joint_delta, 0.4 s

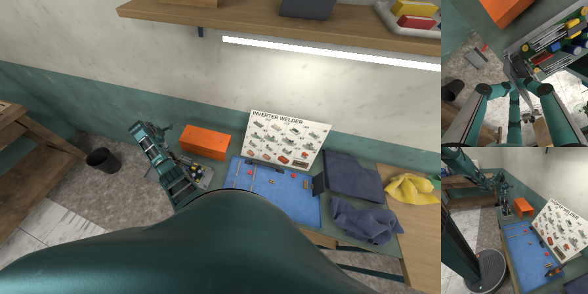R joints -51 41 62 -21 -73 -146, 457 410 150, -5 -4 -100, -95 -30 6, 0, tips 0 -5 150, 10 6 153, -5 3 151. Torso joints 782. Base. Camera 98 13 843, 53 10 -84, 19 -98 0

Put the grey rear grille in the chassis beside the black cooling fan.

R500498481498519508543t500527479i460477460m535480463
